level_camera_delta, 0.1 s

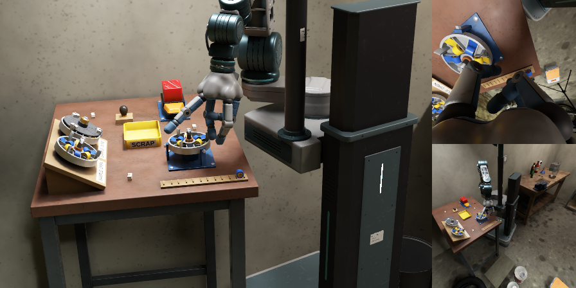R -19 627 1499, -12 98 -17, 42 -11 -90, 22, tips 0 -20 157, -23 0 99, 0 21 158, -126 0 136. Base. Camera 714, -1 40 92, 100 3 0

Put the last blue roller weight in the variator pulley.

R525515468500515499502t500499500i500500501m500501500r501500500 B500500500
